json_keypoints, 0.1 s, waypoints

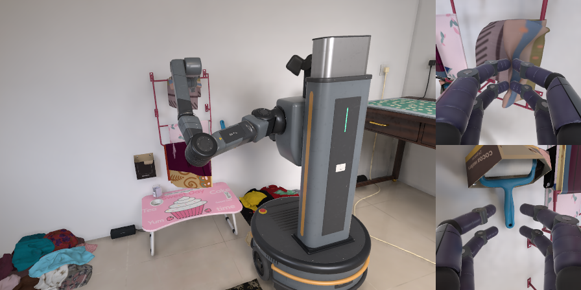R 548 194 676, 82 54 -20, -54 84 4, 39, tips 22 -29 176, 22 29 176, -22 30 176, -22 -29 176. L 471 502 987, 92 -1 -39, 39 0 92, 0, tips 22 13 176, 22 -5 175, -22 -6 176, -22 11 176. Camera -939 736 1102, 91 -26 -32, -29 -96 -5
{"right": {"points": [449.8, 129.2, 699.5, 564.1, 168.9, 674.5, 531.9, 218.7, 676.6], "thumb": [22.2, -29.4, 175.8], "index": [22.1, 29.2, 175.7], "middle": [-22.1, 29.6, 175.5], "ring": [-22.1, -29.2, 175.8]}, "left": {"points": [360.3, 502.9, 1034.0, 474.7, 501.9, 996.5, 466.9, 501.9, 978.1], "thumb": [22.4, 12.9, 176.1], "index": [22.1, -5.3, 175.4], "middle": [-22.1, -6.3, 175.6], "ring": [-22.1, 11.3, 175.9]}}

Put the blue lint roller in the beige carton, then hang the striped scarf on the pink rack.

{"right": {"points": [449.1, 130.3, 699.8, 563.5, 169.9, 674.7, 531.2, 219.8, 676.9], "thumb": [22.2, -29.5, 175.8], "index": [22.1, 27.9, 175.2], "middle": [-22.1, 29.7, 175.5], "ring": [-22.1, -29.0, 175.8]}, "left": {"points": [385.6, 504.5, 997.4, 500.0, 503.5, 959.7, 492.2, 503.5, 941.3], "thumb": [22.4, -10.3, 164.0], "index": [22.1, 27.1, 154.8], "middle": [-22.1, 26.4, 155.6], "ring": [-22.1, -21.8, 157.7]}}
